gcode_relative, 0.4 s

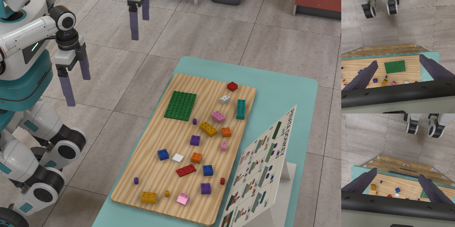R 397 -227 294, 7 0 -100, -1 100 0, 128. L 497 139 321, 0 0 -100, 0 100 0, 128. Base. Camera 999 -1436 1348, -18 73 -66, 97 24 0

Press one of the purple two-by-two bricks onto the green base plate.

T1 G91 G1 X65.0 Y3.4 Z11.9 A0.4 B-15.0 C1.7 S128.0
